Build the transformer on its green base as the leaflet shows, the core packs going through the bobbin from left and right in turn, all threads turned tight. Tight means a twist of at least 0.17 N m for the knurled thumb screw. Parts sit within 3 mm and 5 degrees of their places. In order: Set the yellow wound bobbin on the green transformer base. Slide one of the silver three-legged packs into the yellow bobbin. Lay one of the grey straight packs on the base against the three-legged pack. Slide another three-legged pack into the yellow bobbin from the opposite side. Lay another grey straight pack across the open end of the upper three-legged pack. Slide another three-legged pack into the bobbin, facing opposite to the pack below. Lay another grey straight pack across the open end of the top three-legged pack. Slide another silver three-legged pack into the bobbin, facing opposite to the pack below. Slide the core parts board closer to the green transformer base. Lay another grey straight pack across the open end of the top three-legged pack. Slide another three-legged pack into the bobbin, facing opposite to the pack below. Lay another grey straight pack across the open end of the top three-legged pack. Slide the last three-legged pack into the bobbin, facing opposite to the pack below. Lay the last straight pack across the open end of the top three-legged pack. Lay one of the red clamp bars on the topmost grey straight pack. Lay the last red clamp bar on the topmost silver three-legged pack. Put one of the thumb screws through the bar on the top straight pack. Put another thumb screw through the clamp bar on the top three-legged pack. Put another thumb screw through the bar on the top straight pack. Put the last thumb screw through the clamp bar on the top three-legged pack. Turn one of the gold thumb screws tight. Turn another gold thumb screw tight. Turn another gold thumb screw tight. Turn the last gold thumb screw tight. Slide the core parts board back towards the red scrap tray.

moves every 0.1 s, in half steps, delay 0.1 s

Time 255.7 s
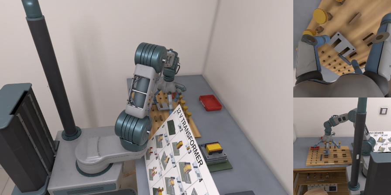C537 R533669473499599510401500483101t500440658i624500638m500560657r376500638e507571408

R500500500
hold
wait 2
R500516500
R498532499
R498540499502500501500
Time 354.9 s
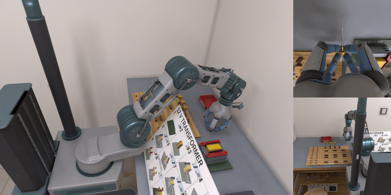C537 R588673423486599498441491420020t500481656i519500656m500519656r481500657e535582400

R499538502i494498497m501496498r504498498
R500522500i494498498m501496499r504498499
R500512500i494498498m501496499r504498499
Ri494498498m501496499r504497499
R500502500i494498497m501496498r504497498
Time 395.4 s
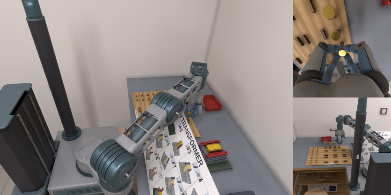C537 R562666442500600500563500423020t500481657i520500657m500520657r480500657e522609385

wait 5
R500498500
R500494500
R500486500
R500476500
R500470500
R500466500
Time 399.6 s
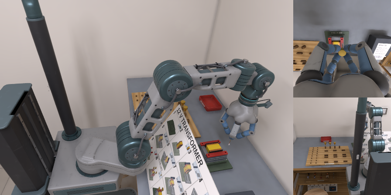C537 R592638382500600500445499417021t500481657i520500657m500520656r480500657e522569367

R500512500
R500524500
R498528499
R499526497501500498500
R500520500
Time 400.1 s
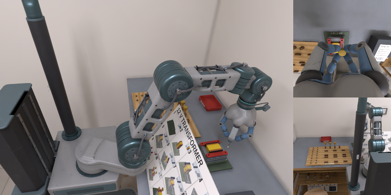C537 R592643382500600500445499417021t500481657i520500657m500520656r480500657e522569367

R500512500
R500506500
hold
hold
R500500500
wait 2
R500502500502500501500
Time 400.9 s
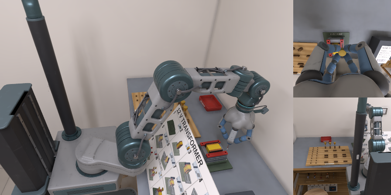C537 R592646382500600500445500417021t500481657i520500657m500520656r480500657e522569367

R502506501501500503500
R502510501501500504500
R501512503501500504500
R501512503m499492497
R500510500
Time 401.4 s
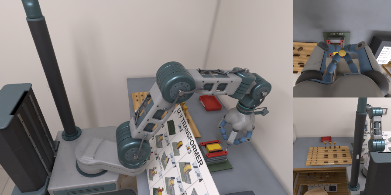C537 R592648383498600501445499417021t500481657i520500657m500520656r480500657e524570367

R500510500
R500508500
R500506500
R500506500
R500506500
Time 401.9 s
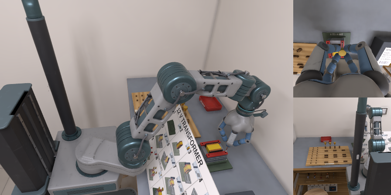C537 R592650383498600501445499417021t500481657i520500657m500520657r480500657e524571367

R500506500
R498506499
R498508499
R500510500
R500512500
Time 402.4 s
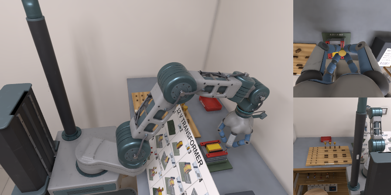C537 R592652383498600501445499417021t500481657i520500657m500520657r480500657e525571367

R500512500
R500510500
R500510500
R500512500
R500512500
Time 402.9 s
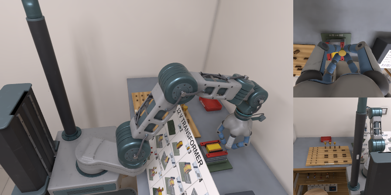C537 R592655383498600501445499417021t500481657i520500657m500520657r480500657e525571367

R500510500
R500510500
R500512500
R500512500
R498512499
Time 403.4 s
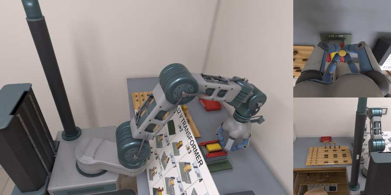C537 R592659383498600501445499417021t500481657i520500657m500520657r480500657e526572367

R498510499
R500508500
R500508500
R500508500
R500506500
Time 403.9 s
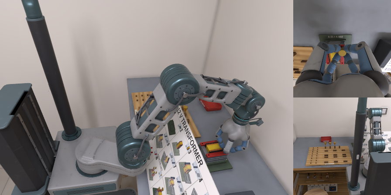C537 R592661383498600501445499417021t500481657i520500657m500520657r480500657e527572367

R500504500
R500504500
hold
R498502499
hold
R500500500
hold
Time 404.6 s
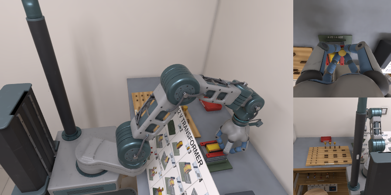C537 R592662383498600501445499417021t500480657i520500657m500520657r480500657e527573367

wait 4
Ri494499498m499493497r506499498
Rt500502500i498500499m500497499r502500499
Rt500499500i501500500m500501500r499500500
Rt500497500i503500500m500503500r497500500
Rt500495500i505500500m500505500r495500500
Rt500491500i508500500m500509500r491500500
Rm500507500r493500500
hold
hold
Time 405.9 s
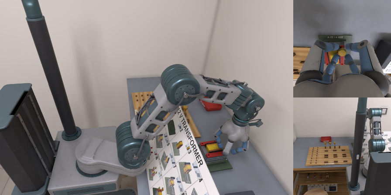C537 R592662383498600501445499417037t500472657i527500657m500528657r472500657e527573367

hold
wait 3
R498494499
R498486499
R499472504500498500500
R497460509500494500500
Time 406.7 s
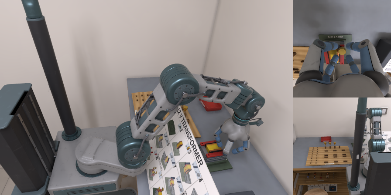C537 R592660382498600501445499417040t500470657i529500657m500530657r471500657e527572367

R487458530500482500500
R477462553500468500500
R466470579500454500500
R460476594502446501500
R456484599503440499500
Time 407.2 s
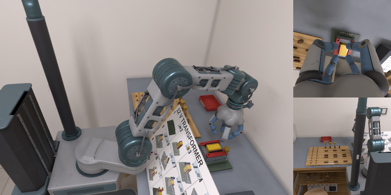C537 R586651395498600500469500405040t500470657i529500657m500530657r471500657e522569371

R456490601501438498500
R455494603500438500500
R457498604500440500500
R458504602503438499500
R455506603503438499500
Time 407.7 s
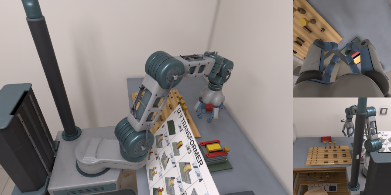C537 R575649423499600500525500403040t500470657i529500657m500530657r471500657e517568382

R456510601500440500500e499512546
R456516599500442500500
R463522587500446500500
R467526575501454498500
R476528557503466499500
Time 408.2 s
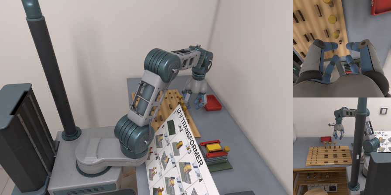C537 R564653448499600499571500429040t500470657i529500657m500530657r471500657e516571395

R482528540502476501500
R490524522500486500500
R496518511500494500500
R499512504
hold
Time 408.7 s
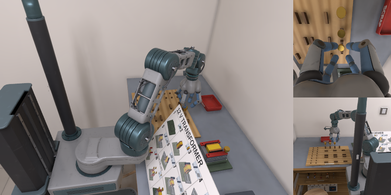C537 R560659456500600500581500441040t500470657i529500657m500530657r471500657e517574402

hold
R500500500
hold
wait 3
Re493490508
Re486484514
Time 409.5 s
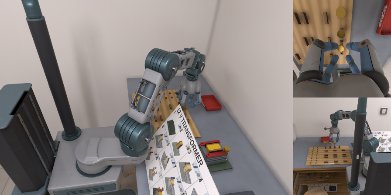C537 R560660456500600500581500441040t500470657i529500657m500530657r471500657e517573402

Re485484518
Re485488518
Re485490518
Re483492517
R500500500
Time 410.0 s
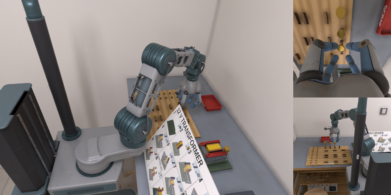C537 R560660456499600500581501441040t500470657i529500657m500530657r471500657e514570406

hold
hold
hold
hold
R499510497500498500500
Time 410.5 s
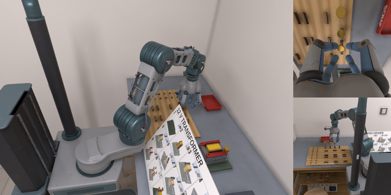C537 R560660456500600500581500441040t500470657i529500657m500530657r471500657e512570408

R497520497501498498500
R497524497
R498522499
R500516500
R500510500
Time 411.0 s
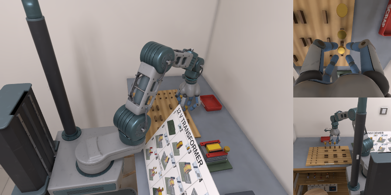C537 R560664455500600500581500442040t500470657i529500657m500530657r471500657e513570408

R500504500
hold
R500500500
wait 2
Rt500511500i489500500m500489500r511500500
hold
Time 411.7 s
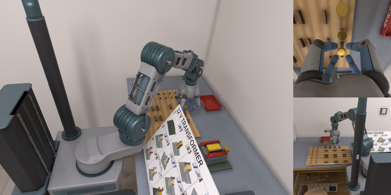C537 R560666455500600500581500442040t500471657i529500657m500529657r471500657e513570408

Rt500512500i489500500m500489500r511500500
Rt500503500i498500500m500497500r502500500
Rt500503498i496500497m500495497r505500497
Rt500505496i492500495m500491495r508500495
Rt500505497m500492496
Ri493500497r507500497
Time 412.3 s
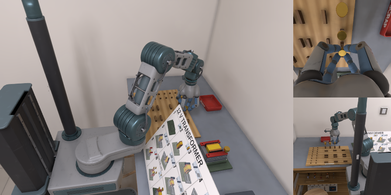C537 R560666455500600500581500442020t500481657i520500656m500520657r481500657e513570408

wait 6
R500498500
R500494500
R500486500
R500476500
R500468500
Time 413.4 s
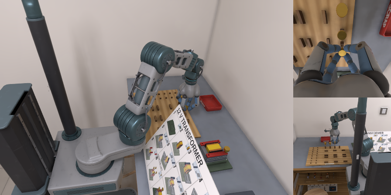C537 R560664455500600500581500442020t500481657i520500656m500520657r480500657e513570408

R500466500
R500470500
R500476500
R500486500
hold
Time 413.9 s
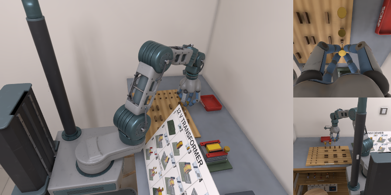C537 R560657455501600500581500442020t500481657i520500656m500520657r480500657e511569407

hold
hold
R499492497
R499484497
R502466494500502500500
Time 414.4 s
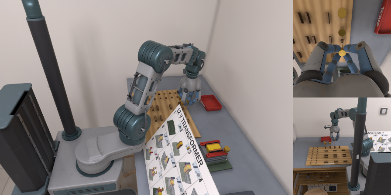C537 R560655455500600500581500442020t500481657i520500656m500520657r480500657e511569406

R506452489500508500500
R518444466500526500500
R529446442499544502500
R540454423499560502500
R543466413500566500500
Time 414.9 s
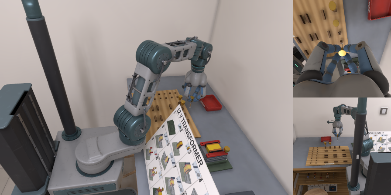C537 R566642444500600500561500421020t500481657i520500656m500520657r480500657e509566400

R545476410498570499500
R545484408498570499500
R547490408500572500500
R545496408500570500500
R545502408498570499500
